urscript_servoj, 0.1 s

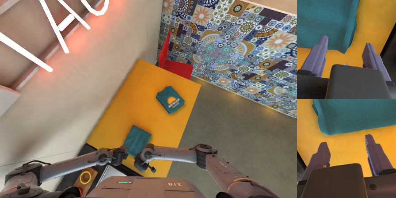R joints 14 11 -93 92 -54 -73 80, 64 36 866, 0 0 -100, 91 -42 0, 61. L joints -3 49 -74 113 -19 -64 -18, 93 177 868, 0 0 -100, -91 42 0, 60. Torso joints 662. Base. Camera 212 2 1766, 31 1 -95, 3 -100 0
servoj([0.2504, 0.1910, -1.6276, 1.5977, -0.9390, -1.2733, 1.4039]) # right
rq_move(90) # right
servoj([-0.0594, 0.8504, -1.2945, 1.9748, -0.3306, -1.1135, -0.3208]) # left
rq_move(93) # left
set_torso([0.662])
set_base([0.000, 0.000, 0.0000])

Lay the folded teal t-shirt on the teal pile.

servoj([0.2497, 0.1505, -1.6079, 1.5556, -0.9545, -1.2715, 1.4006]) # right
servoj([-0.0653, 0.8323, -1.2128, 1.9556, -0.4442, -1.1033, -0.2774]) # left
set_base([0.000, 0.000, -0.0001])
